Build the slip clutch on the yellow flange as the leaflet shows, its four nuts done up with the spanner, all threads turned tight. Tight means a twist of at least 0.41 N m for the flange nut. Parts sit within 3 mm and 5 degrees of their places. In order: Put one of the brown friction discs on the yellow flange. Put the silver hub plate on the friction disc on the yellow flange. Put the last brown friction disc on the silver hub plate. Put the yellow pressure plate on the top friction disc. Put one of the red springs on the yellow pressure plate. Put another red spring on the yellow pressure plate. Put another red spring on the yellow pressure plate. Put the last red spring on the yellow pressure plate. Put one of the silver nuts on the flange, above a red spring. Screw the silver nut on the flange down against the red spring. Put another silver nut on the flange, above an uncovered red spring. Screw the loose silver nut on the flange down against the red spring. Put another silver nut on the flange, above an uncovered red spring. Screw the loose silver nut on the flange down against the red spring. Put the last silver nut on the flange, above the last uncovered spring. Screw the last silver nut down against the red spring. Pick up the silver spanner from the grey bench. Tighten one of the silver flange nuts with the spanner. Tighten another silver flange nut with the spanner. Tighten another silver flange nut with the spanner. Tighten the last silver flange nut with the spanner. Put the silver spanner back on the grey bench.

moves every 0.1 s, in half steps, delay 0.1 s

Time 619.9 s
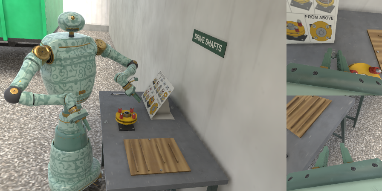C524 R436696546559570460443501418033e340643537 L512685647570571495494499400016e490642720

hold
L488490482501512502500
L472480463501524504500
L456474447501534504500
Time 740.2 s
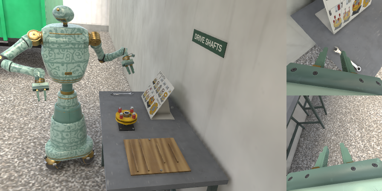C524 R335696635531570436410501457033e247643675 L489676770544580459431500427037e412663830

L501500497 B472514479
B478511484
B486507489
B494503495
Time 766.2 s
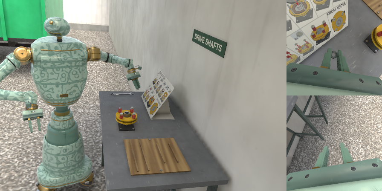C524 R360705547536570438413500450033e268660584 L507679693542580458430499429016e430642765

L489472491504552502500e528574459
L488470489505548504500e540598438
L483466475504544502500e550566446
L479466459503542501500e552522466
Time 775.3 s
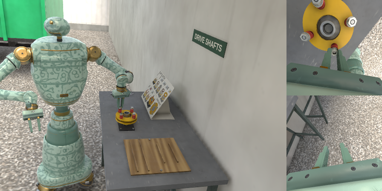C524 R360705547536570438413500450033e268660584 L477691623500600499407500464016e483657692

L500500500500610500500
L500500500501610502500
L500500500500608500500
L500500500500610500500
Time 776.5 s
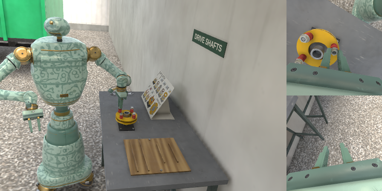C524 R360705547536570438413500450033e268660584 L477691623500600500460500591026e479664690

hold
L498498501500492500500
L498498501500452500500
L500500500500408500500e513482508
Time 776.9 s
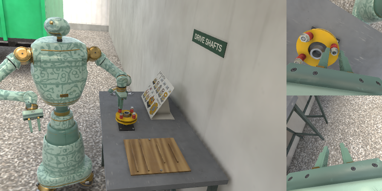C524 R360705547536570438413500450033e268660584 L477691623500600500453500588026e479663690

L500500500500388500500
L498498501500384500500e523460513
L500498500499384498500
L501498502499384498500
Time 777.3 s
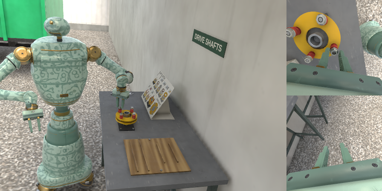C524 R360705547536570438413500450033e268660584 L477691623500600500403500526026e483657692

L498500501498384501500
L498500501498384501500
L500498500500384500500e509482503
L500498500500384500500
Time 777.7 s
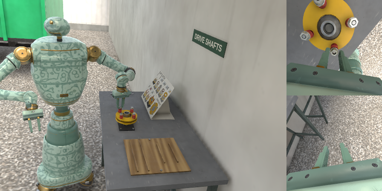C524 R360705547536570438413500450033e268660584 L477691623499600499419499442026e487650694

L500500500500384500500
L500498500500384500500
L499498503500384500500
L498498501500384500500
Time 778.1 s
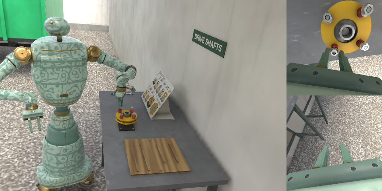C524 R360705547536570438413500450033e268660584 L477691623499600499492499400026e489646694

L500500500500386500500e503490498
L500500500500386500500
L498500501500384500500
L498498501500384500500
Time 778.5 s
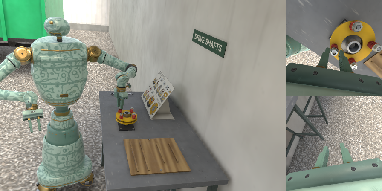C524 R360705547536570438413500450033e268660584 L477691623500600499571500430026e490643694

L501498502500384500500
L500498500500384500500
L500500500500384500500
L500500500500384500500
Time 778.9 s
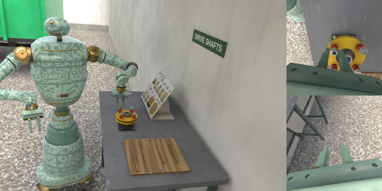C524 R360705547536570438413500450033e268660584 L477691623500600499600500510026e491639694

L501498502500384500500
L500498500500392500500
L498500501500432500500
L498500501500476500487
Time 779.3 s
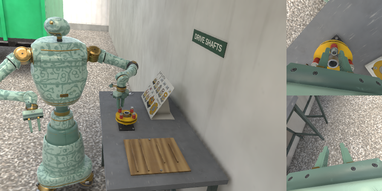C524 R360705547536570438413500450033e268660584 L477691623500600500562500578026e492637694

hold
hold
hold
L500498500500508500500
L500498500500548500500e497512502
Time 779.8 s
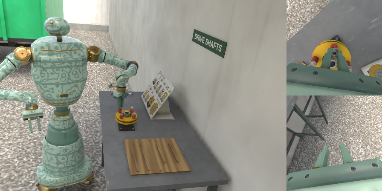C524 R360705547536570438413500450033e268660584 L477691623500600500559500581016e492636694

L500498500498590501500
L500498500500608500500
L500498500500612500500
L500498500500614500500
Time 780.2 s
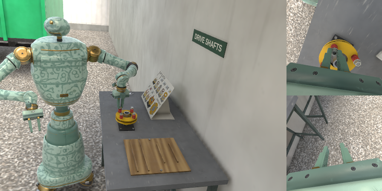C524 R360705547536570438413500450033e268660584 L477691623500600499593501538016e491639694

L500498500500614500500
L500498500500614500500
L500498500500614500500
L498498501500612500500e494518499
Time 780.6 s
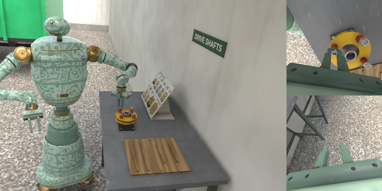C524 R360705547536570438413500450033e268660584 L477691623500600499589500455016e490641694

L498498501500612500500
L498498501500614500500
L498498501500614500500
L498498501500612500500
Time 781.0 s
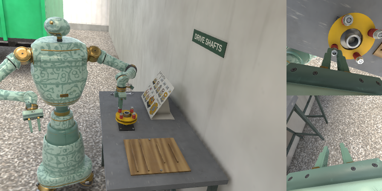C524 R360705547536570438413500450033e268660584 L477691623500600499525499403016e489644694

L498498501500612500500e492520498
L498498501500614500500
L498498501500614500500
L498498501500614500500e491522497
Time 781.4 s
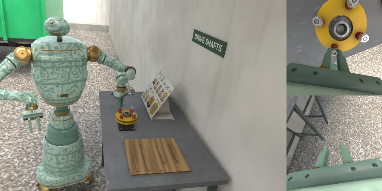C524 R360705547536570438413500450033e268660584 L477691623500600499444499417016e488648694

L498498501501612502500
L498498501500614500500
L498498501500614500500e488526496
L498498501500612500500
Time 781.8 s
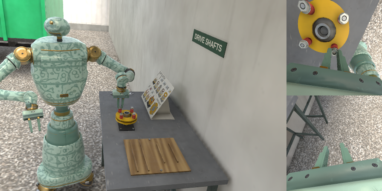C524 R360705547536570438413500450033e268660584 L477691623500600499401500488016e486652693

L498498501500612500500
L500498500500612500500e483528492
L500498500500606500500
L500498500500566500500
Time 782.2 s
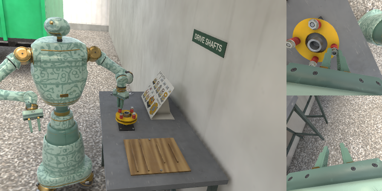C524 R360705547536570438413500450033e268660584 L477691623500600499425500567016e483658692

hold
hold
L500498500500500500500
hold
L500498500500500500510
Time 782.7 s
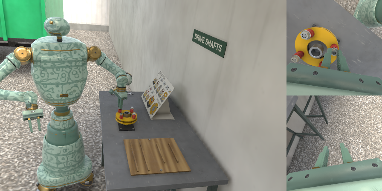C524 R360705547536570438413500450033e268660584 L477691623500600499448501585016e481660692

hold
hold
hold
L499500503500492500500
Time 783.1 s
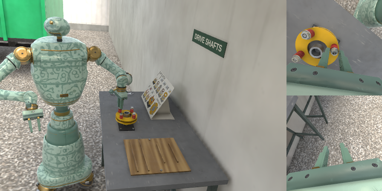C524 R360705547536570438413500450033e268660584 L477691623500600499448501585026e481660691

L499500503500452500500
L498500501500408500500e513480505
L500498500500388500500
L500498500500384500500
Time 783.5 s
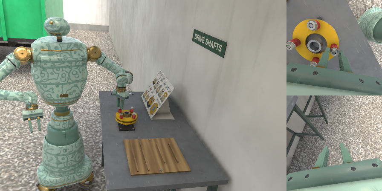C524 R360705547536570438413500450033e268660584 L477691623500600500415500553026e483658692

L500498500499384498500e512476506
L498498501498384501500
L498500501498384501500
L500498500500384500500
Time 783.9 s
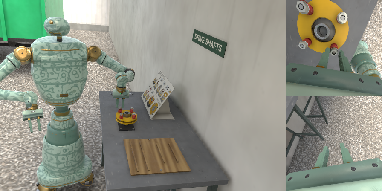C524 R360705547536570438413500450033e268660584 L477691623499600499405499469026e486652693

L500498500500384500500e508482502
L500498500500384500500
L500500500500384500500
L501500502500386500500
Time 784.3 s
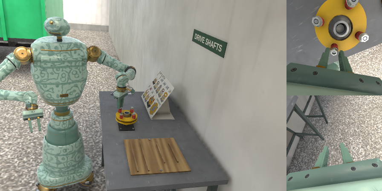C524 R360705547536570438413500450033e268660584 L477691623499600499462499407026e488647694

L499498503500384500500
L498498501500384500500
L500498500500384500500e503492498
L500500500500384500500
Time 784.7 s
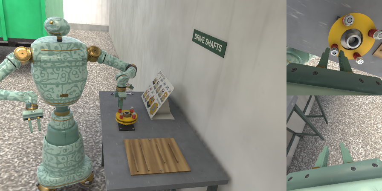C524 R360705547536570438413500450033e268660584 L477691623500600499547499412026e490643695

L500500500500384500500
L500498500500384500500
L500498500500384500500
L498498501500384500500
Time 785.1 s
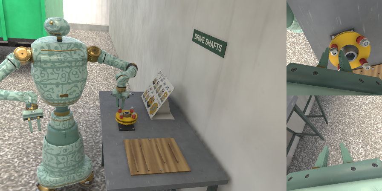C524 R360705547536570438413500450033e268660584 L477691623500600499598500479026e491641694

L498500501500384500500
L500500500500384500500
L501498502500384500500
L501498502500392500500
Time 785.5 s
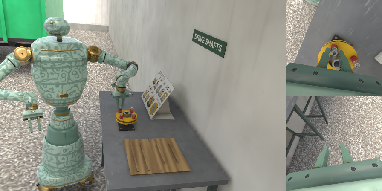C524 R360705547536570438413500450033e268660584 L477691623500600499579501561026e491638694

L500498500500432500500
L498500501500476500487
hold
hold
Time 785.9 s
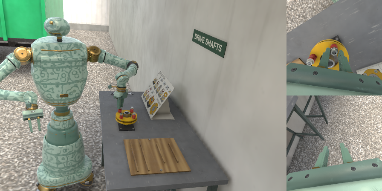C524 R360705547536570438413500450033e268660584 L477691623500600500547500588016e492636694

hold
L500500500500508500500
L500500500500548500500
L500500500500590500500
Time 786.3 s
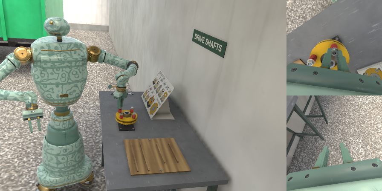C524 R360705547536570438413500450033e268660584 L477691623500600500554500584016e492636694

L500500500500610500500e496516505
L500500500500612500500
L500500500500612500500
L500500500500614500500
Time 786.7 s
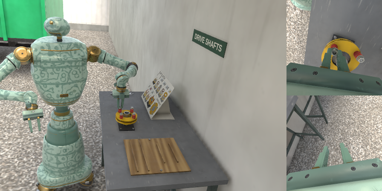C524 R360705547536570438413500450033e268660584 L477691623500600499598500520016e491639694

L500500500500614500500
L500500500501614502500
L498500501500614500500
L500500500500612500500e494518502
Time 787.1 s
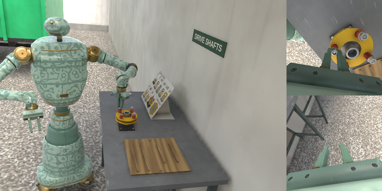C524 R360705547536570438413500450033e268660584 L477691623499600500579500439016e490641694

L500500500500614500500
L500500500500614500500
L500500500500614500500
L498500501500612500500e493520500
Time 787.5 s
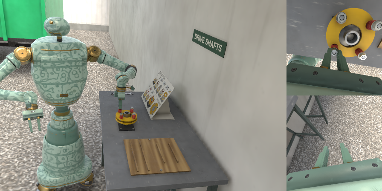C524 R360705547536570438413500450033e268660584 L477691623500600500506500400016e489644694

L498500501500612500500
L498500501500614500500
L498500501500614500500
L498500501500614500500e491524497
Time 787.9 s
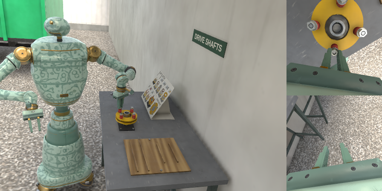C524 R360705547536570438413500450033e268660584 L477691623500600499430499429016e488648694

L498500501500614500500
L498500501501612502500
L500500500501614502500e487526495
L500500500500614500500
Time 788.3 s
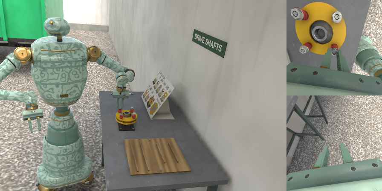C524 R360705547536570438413500450033e268660584 L477691623500600500400500507016e486652693

L500500500500612500500
L500500500500604500500e482528495
L500500500500566500500
hold
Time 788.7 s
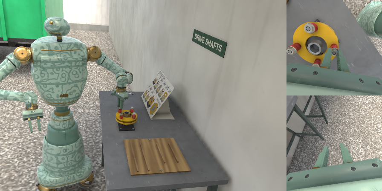C524 R360705547536570438413500450033e268660584 L477691623500600500434500575016e483658692

hold
hold
L500500500498500501509
hold
L500500500500500500500
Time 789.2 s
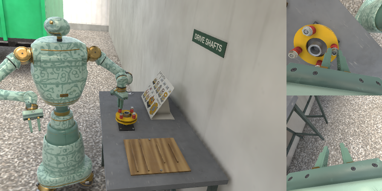C524 R360705547536570438413500450033e268660584 L477691623500600499437500578018e482659692

hold
L498498501500474500500
L498498501500430500500
L501498502500400500500e513478505
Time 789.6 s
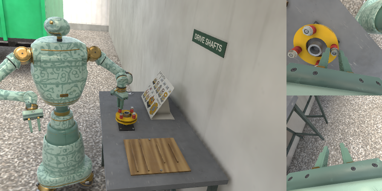C524 R360705547536570438413500450033e268660584 L477691623499600499431500573025e482659692

L501500502500390500500
L498500501500388500500
L500498500500390500500
L498498501500390500500e509480503
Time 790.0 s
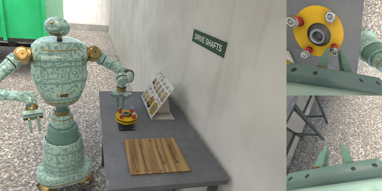C524 R360705547536570438413500450033e268660584 L477691623500600500400500503025e485653693

L498498501500388500500
L500500500499388498500
L500500500499390498500
L500498500500390500500
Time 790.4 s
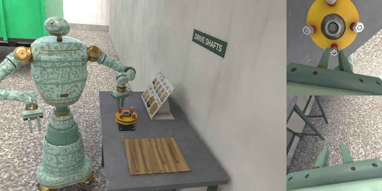C524 R360705547536570438413500450033e268660584 L477691623500600499431499427025e488648694

L500498500500388500500e506488501
L498500501500388500500
L498498501500390500500
L501498502500388500500
